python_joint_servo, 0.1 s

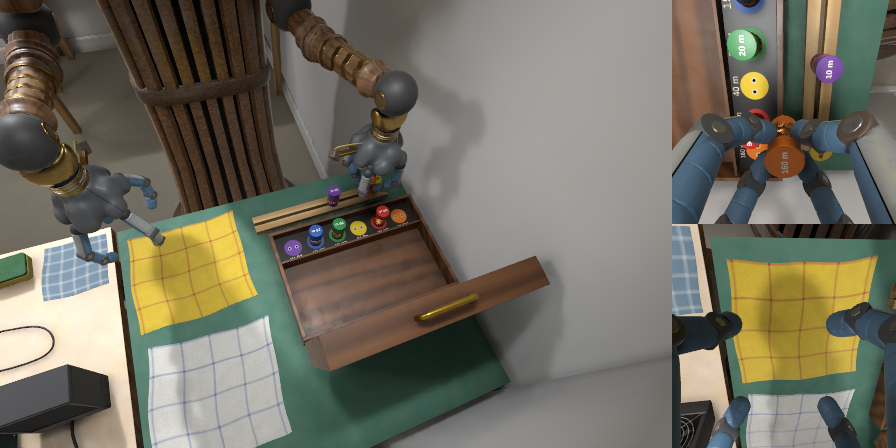R joints -24 -24 22 129 17 -105 -37, 362 -237 201, 0 14 -99, 70 70 10, 111, tips 0 -65 179, 65 0 179, 0 66 179, -65 0 179. L joints 8 -18 4 122 2 -104 34, 384 309 170, 0 -2 -100, -70 -71 1, 25, tips 0 22 178, 22 -1 178, 0 -23 178, -23 0 178. Torso joints 632. Camera 839 -25 922, -43 25 -87, 35 93 9
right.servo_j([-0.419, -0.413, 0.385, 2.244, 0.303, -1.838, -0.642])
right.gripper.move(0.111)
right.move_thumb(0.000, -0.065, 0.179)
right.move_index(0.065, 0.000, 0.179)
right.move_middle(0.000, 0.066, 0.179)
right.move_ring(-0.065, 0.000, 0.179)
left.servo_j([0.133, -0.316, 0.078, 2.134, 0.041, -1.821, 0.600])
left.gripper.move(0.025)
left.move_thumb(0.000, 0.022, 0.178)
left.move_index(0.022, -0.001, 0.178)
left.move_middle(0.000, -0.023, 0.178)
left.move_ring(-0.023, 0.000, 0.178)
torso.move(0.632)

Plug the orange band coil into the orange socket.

right.servo_j([-0.418, -0.412, 0.385, 2.244, 0.304, -1.840, -0.642])
right.gripper.move(0.112)
right.move_middle(0.000, 0.065, 0.179)
left.servo_j([0.160, -0.235, 0.157, 2.068, 0.046, -1.832, 0.495])
left.gripper.move(0.011)
left.move_thumb(0.000, -0.011, 0.154)
left.move_index(-0.024, 0.000, 0.141)
left.move_middle(0.000, 0.022, 0.142)
left.move_ring(0.024, 0.000, 0.140)
